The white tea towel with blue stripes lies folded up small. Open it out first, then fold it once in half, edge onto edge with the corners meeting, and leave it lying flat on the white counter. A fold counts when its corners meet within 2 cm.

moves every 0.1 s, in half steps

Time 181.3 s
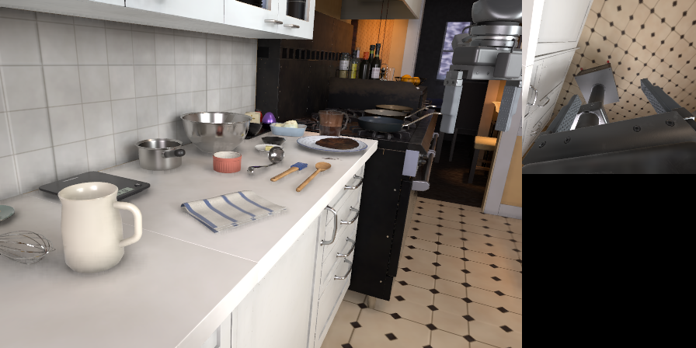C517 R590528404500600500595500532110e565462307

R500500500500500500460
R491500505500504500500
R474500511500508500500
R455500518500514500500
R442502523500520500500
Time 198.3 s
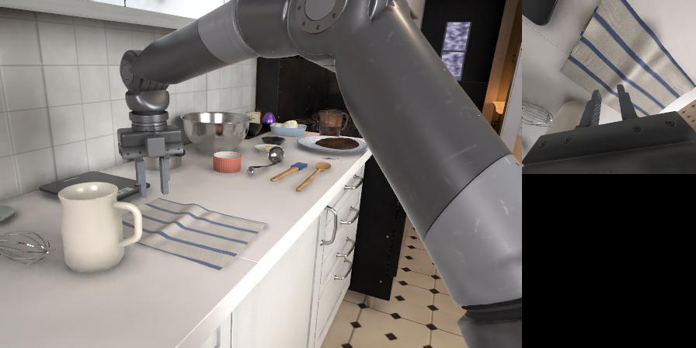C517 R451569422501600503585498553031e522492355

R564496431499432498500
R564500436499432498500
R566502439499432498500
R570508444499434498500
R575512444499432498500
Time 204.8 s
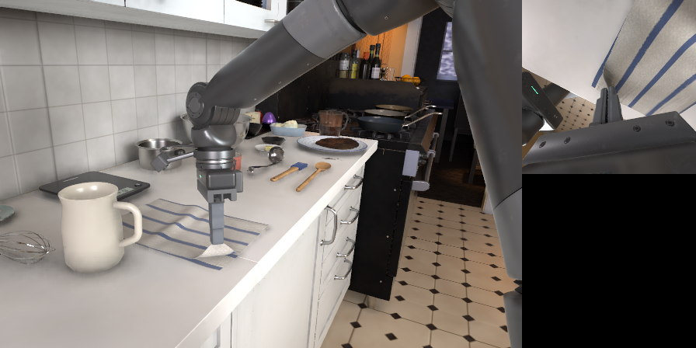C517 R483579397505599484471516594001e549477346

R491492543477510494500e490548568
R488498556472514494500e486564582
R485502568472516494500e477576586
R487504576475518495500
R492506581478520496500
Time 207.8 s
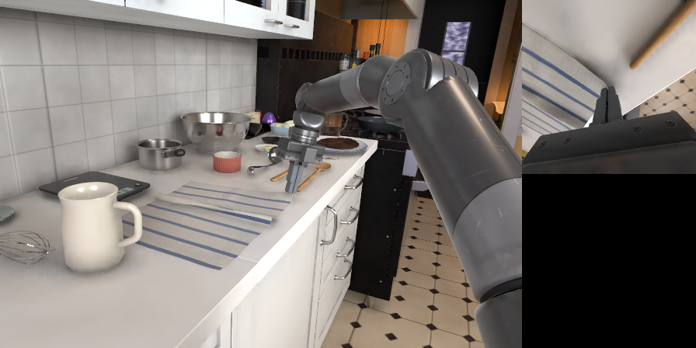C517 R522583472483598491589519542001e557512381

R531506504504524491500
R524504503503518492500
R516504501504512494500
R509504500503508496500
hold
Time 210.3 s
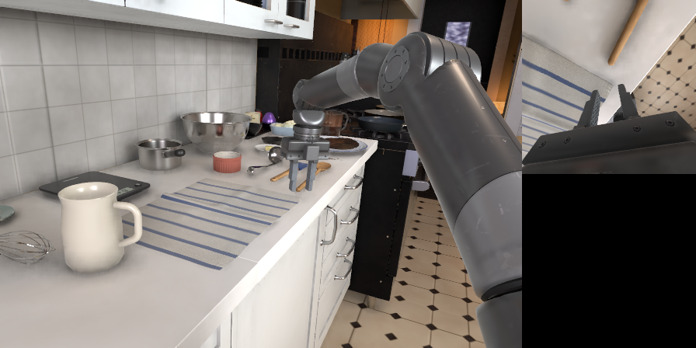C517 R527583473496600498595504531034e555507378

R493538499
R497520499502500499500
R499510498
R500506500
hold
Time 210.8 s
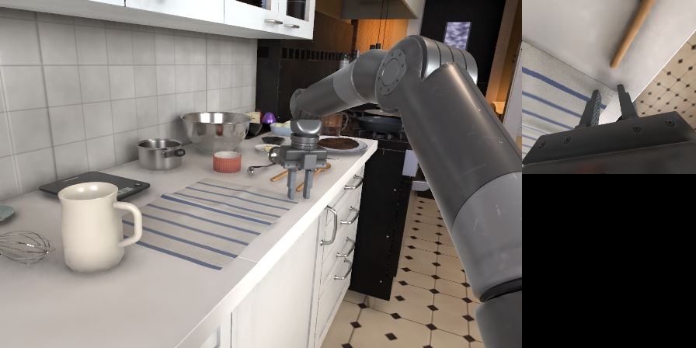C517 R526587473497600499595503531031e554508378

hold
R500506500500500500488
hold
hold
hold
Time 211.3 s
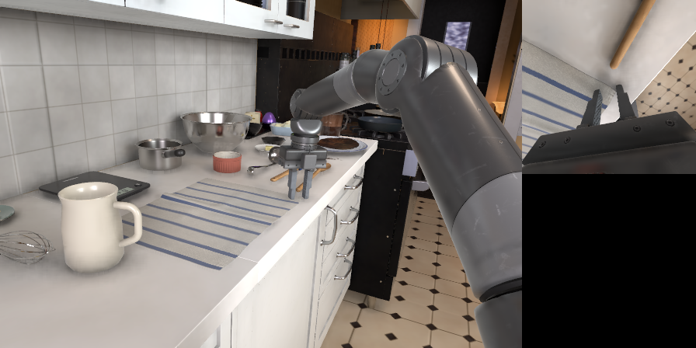C517 R526587473496600499595504531023e554508379

hold
hold
R502504499
R502500499
R499498498
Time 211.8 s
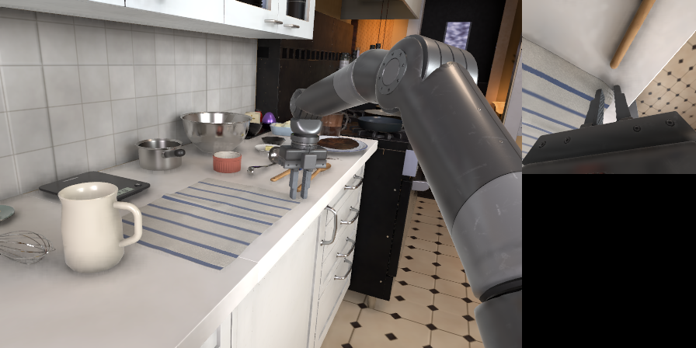C517 R526587473497600499595504531019e554508378

R497498499
R496498500500500500490
R497498499500500500490
R499498498500500500481
hold
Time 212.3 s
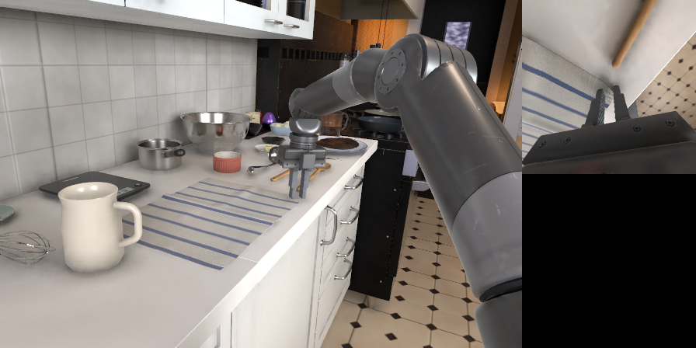C517 R526586473497600499595503531013e554507378

R500500500
hold
hold
hold
R498496501501500497500
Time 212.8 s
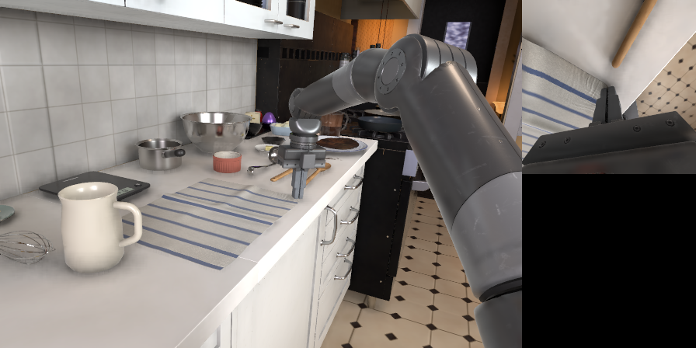C517 R526586473497600499595503531002e554507378

R496486500502500495500
R489478497503500487500
R486472494505500479500
R484476495506500481500
R492486497505500488500
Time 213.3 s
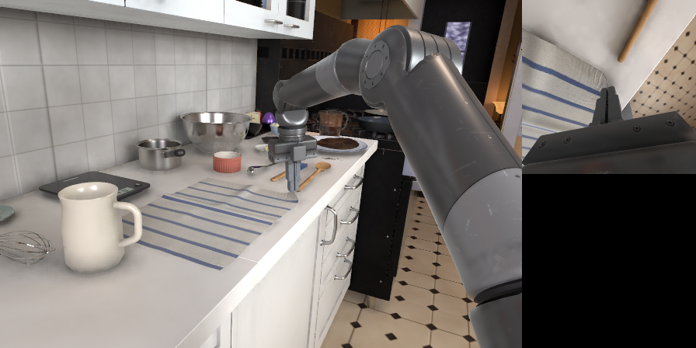C517 R523581472509600503595490530002e548505376

hold
hold
hold
R489496497502496495500
R478490491503494487500
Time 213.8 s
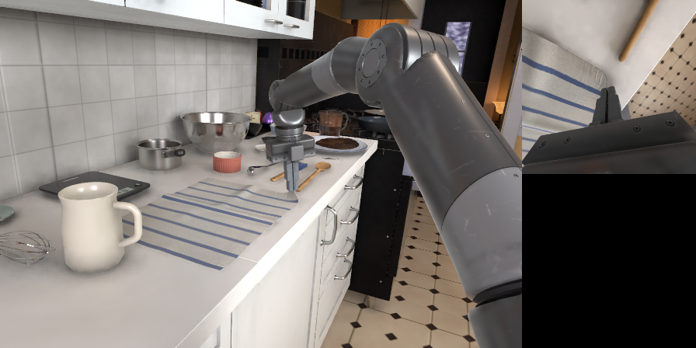C517 R521581471512599504594487532002e546504375

R463488485506492481500
R457488482508490476500
R443492476511486474500
R435500470511484474500
R430504464511482474500
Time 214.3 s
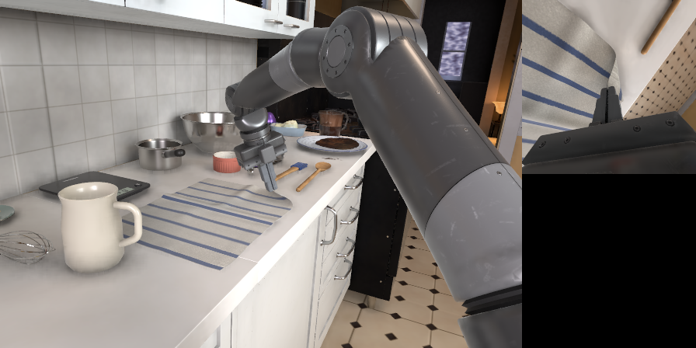C517 R507579465532593515585464540002e533501369

R428504460510480479500
R428504456508480485500
R429506453506480490500
R428504452504480494500
R430502451501480497500
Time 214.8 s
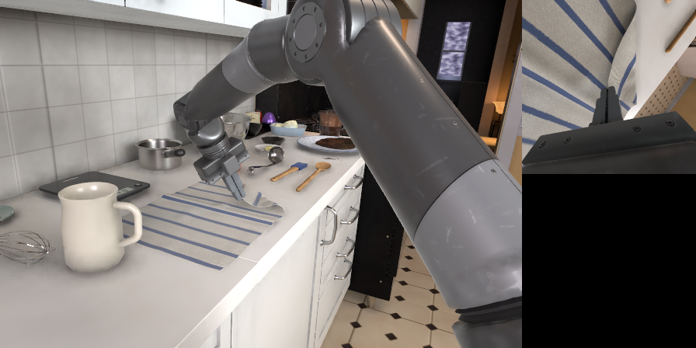C517 R489580453538588528572453552002e522496360

R430500446500482500500
R432498443500480500500e490480471
R439500439500476500500
R446500433498474501500
R453500430494470505500
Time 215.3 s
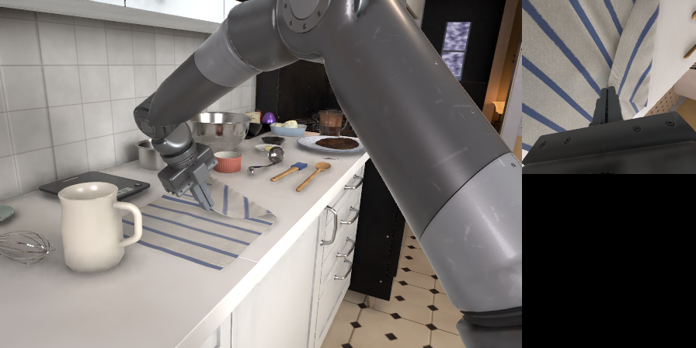C517 R472581437531589534559454566002e519490351

R464500429488468508500
R481500433485468510500
R493502438483466511500
R505502444485466510500
R512502444488464506500
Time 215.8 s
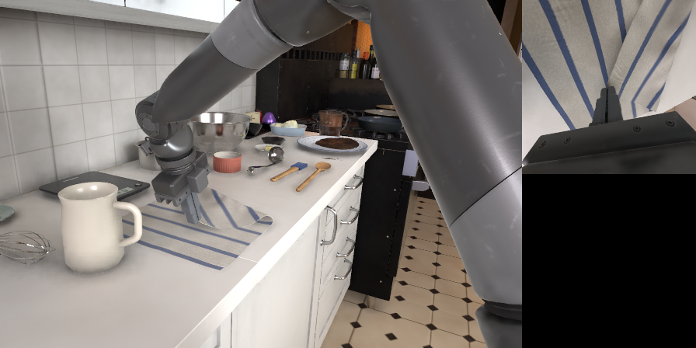C517 R470581420513594530539467586002e528481344

R516502443490464503500
R520502443492464502500
R523502443495462503500
R524502443498462501500
R529502442502462499500
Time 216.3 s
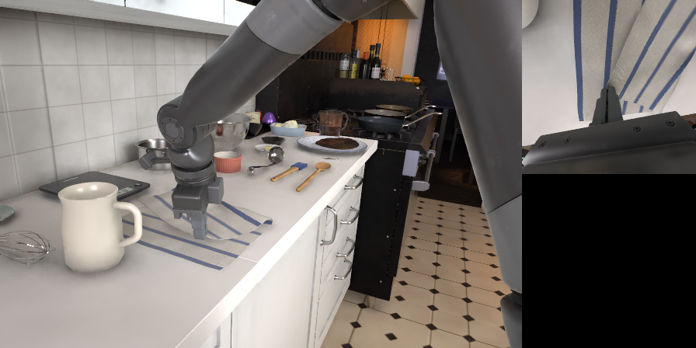C517 R475582407503596528511471595001e538472335

R529504442504462500500
R531506446506464499500
R529508447506466499500
R524506454504468500500
R521506462503474501500
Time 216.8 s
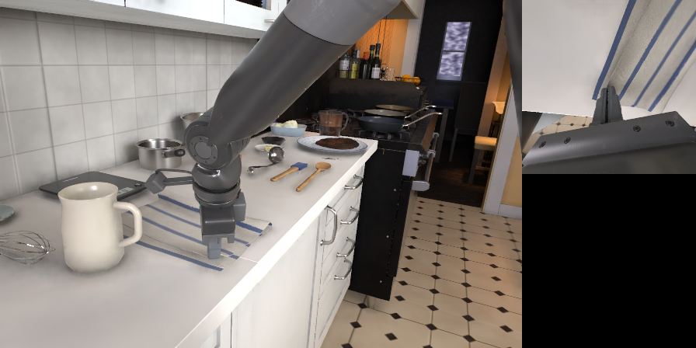C517 R483583392492594533478466592001e546466322

R517506471501480502500
R511506478500486500500
R505504488500492500500
hold
hold
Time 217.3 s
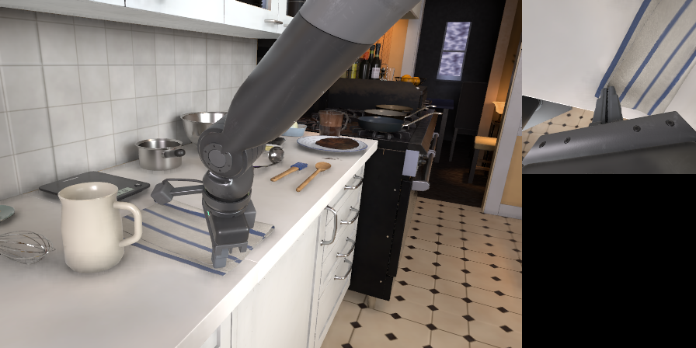C517 R485584388489594533470466589001e548464318

hold
R502490499
R503480496
R502472495
R502470495
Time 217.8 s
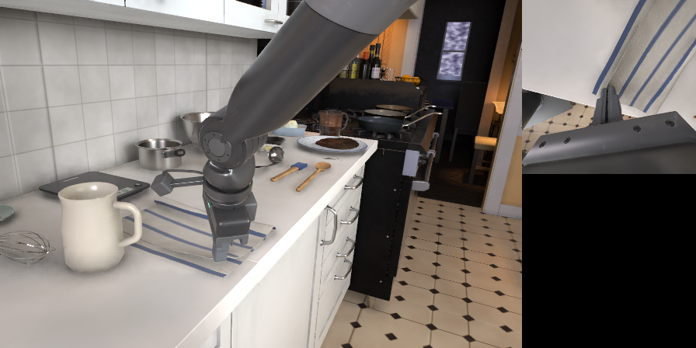C517 R485580387489594533471466589001e550464315

R502470495
R504470494
R504476494
R502482495
R501490497
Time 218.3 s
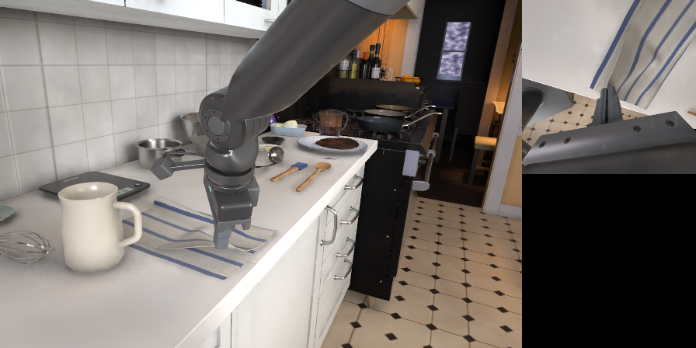C517 R486574386489594533471466589001e551462309

hold
hold
hold
hold
R500490500
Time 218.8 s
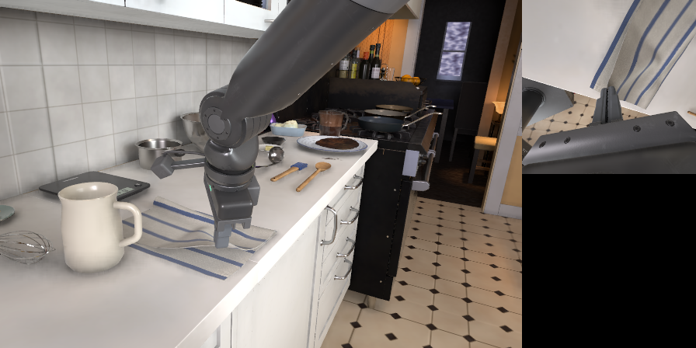C517 R486574386489594532471466589001e551462308

R498480501
R498474501
R500476500
R500478500
R500482500
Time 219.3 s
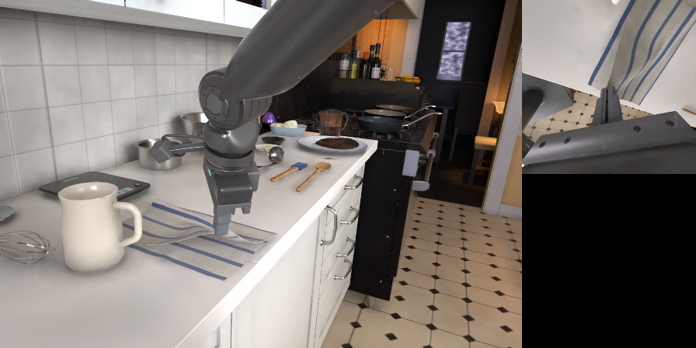C517 R485568386489594533471466589001e552462305

R498488501
hold
R500500500
hold
R502502499
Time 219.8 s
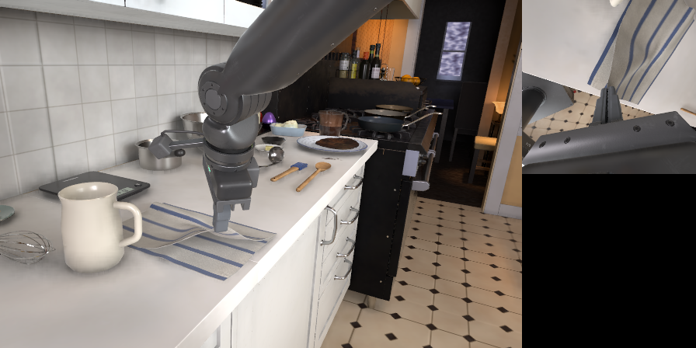C517 R485567386489594533471466589001e552461304

R503510496
R503520492
R503532487
R503540485
R503546485
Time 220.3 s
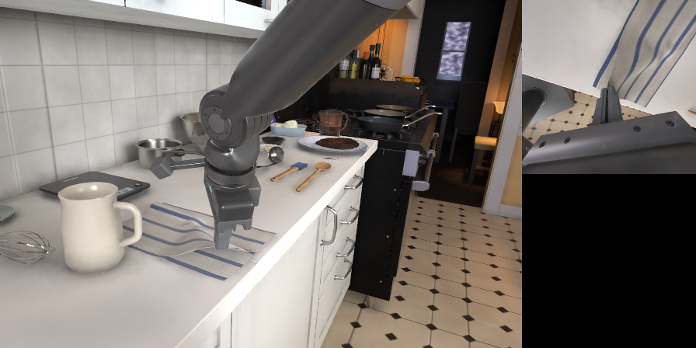C517 R486575383489594533471466589001e552462306

R503544485
R503540489
R503534492
R502526495
R500516496
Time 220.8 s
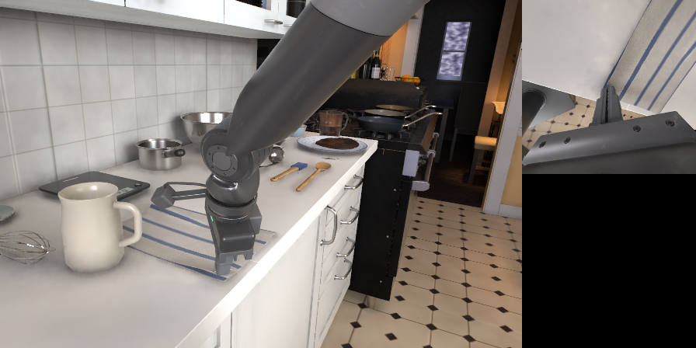C517 R487584381489594533471466589001e550463311

R501508497
hold
hold
hold
R500498500500500500514
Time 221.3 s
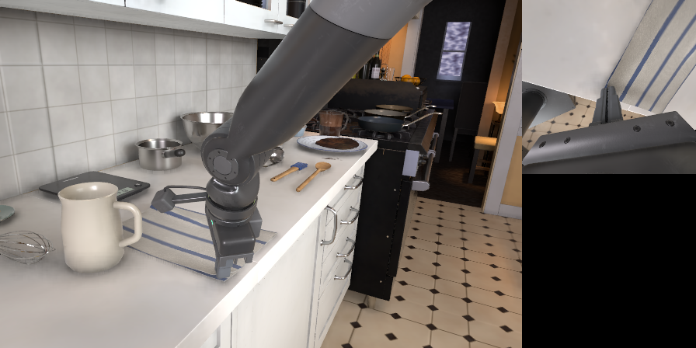C517 R487584381489594533471466589001e550463311

hold
hold
hold
hold
hold
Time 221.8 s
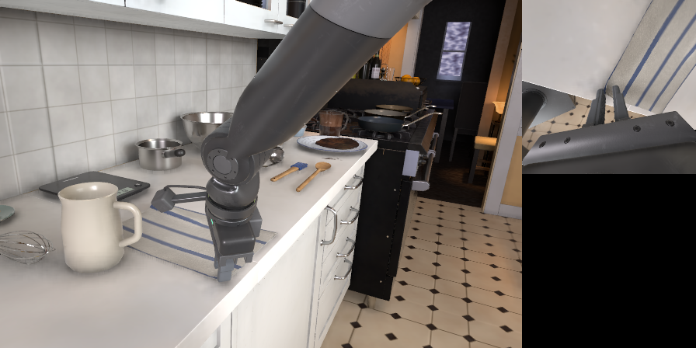C517 R487584381489594533471466589015e550463311

hold
hold
R501500497
R502498495
R503494489500500500509
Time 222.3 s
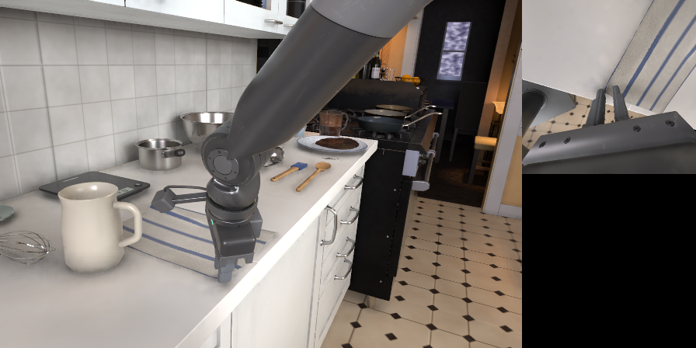C517 R487584380489594533471466589015e550463311

R505490484
R505480484500500500535
R504468487
R505454488496500497500
R503444489489500497500
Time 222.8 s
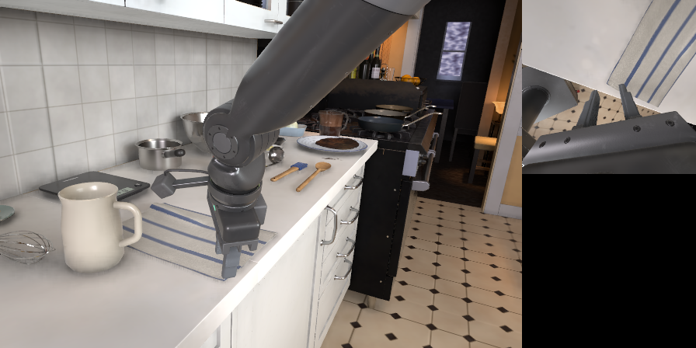C517 R489576376490595531470467590041e552461302

R502436490482500496500
R503434492476500492500
R501436493476500492500
R500444496478500493500
R501456497481500494500
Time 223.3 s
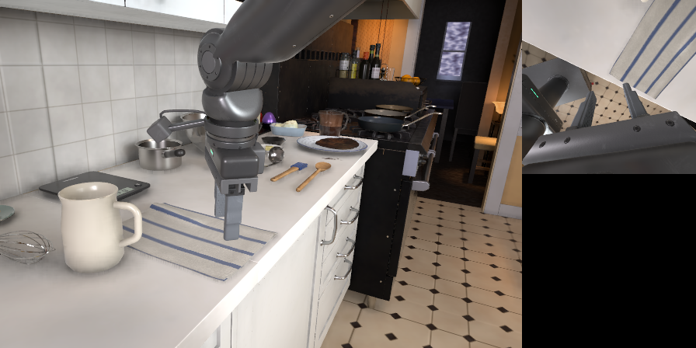C517 R489561374495599514469485594050e553461299

R502468499486500494500
R500478500492500497500
R500490500496500500500
hold
hold
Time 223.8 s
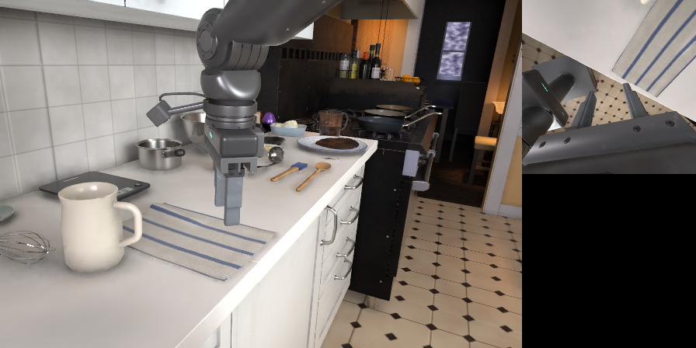C517 R489556374497600506469493595050e553461301

hold
hold
hold
hold
hold
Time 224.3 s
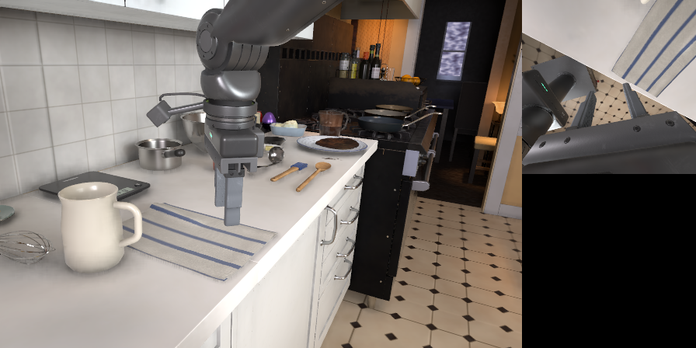C517 R489556374497600507469493595050e553461301

hold
hold
hold
hold
hold
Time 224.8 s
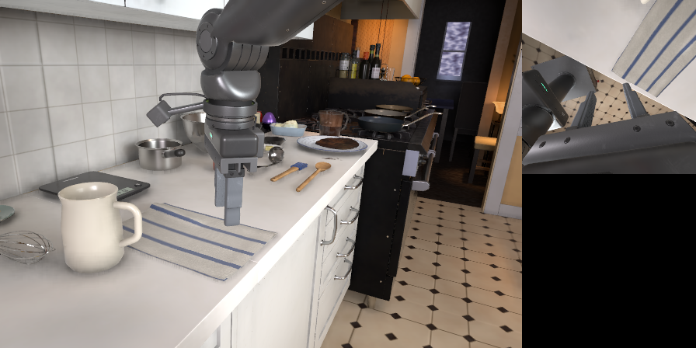C517 R489556374497600507469493595050e553461301

hold
hold
hold
hold
hold
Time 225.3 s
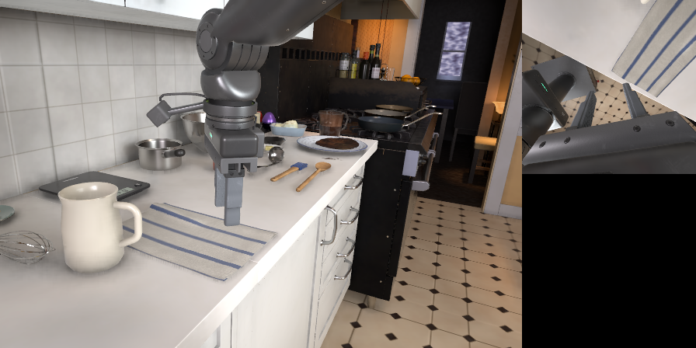C517 R489556374497600507469493595050e553461301

done
